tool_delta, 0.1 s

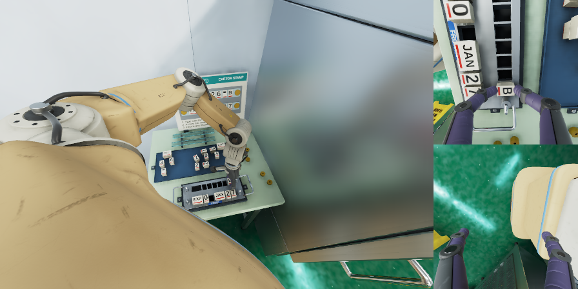R 210 928 -297, 0 100 0, -73 0 68, 126, tips 0 -74 146, 0 74 147. L 61 633 304, 0 100 0, -19 0 98, 26, tips 0 22 145, 0 -21 146. Base. Head 43 50. Camera 1524, 0 77 64, 100 0 0

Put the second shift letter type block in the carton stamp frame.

R500500500t500500500i500500500 L500500500500500500486t500499500i500501500 B500500500
